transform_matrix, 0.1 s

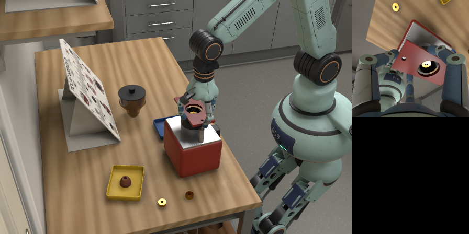R 427 39 227, 0 -1 -100, -2 -100 1, 74, tips 0 -36 146, 44 24 147, -43 23 147. Base. Camera 895 928 1002, -31 -73 -61, -92 38 2
matrix: 1.000 -0.022 -0.001 0.427 -0.022 -1.000 -0.007 0.039 -0.001 0.007 -1.000 0.227; gripper: 0.074; thumb: 0.000 -0.036 0.146; index: 0.044 0.024 0.147; middle: -0.043 0.023 0.147
base: 0.000 0.000 0.000

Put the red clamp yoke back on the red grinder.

matrix: 1.000 -0.022 0.000 0.427 -0.022 -1.000 -0.009 0.039 0.000 0.009 -1.000 0.221; gripper: 0.059; thumb: 0.000 -0.030 0.144; index: 0.025 0.018 0.144; middle: -0.024 0.017 0.144
